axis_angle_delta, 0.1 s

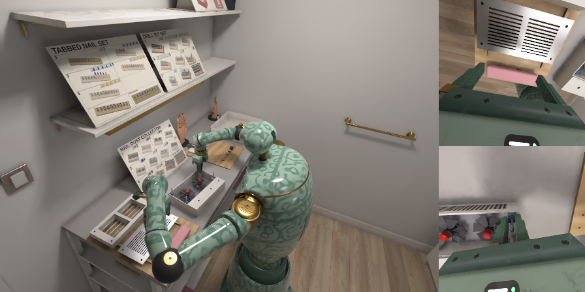R 502 -158 72, 0 0 -100, 3 -100 0, 16. L 434 324 154, 0 1 -100, -1 -100 -1, 110. Base. Camera -11 819 971, 32 -78 -55, -91 -42 7

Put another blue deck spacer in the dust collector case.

right position: 0.1 0.0 -0.1; gripper: 2.6
left position: 0.0 0.0 0.0
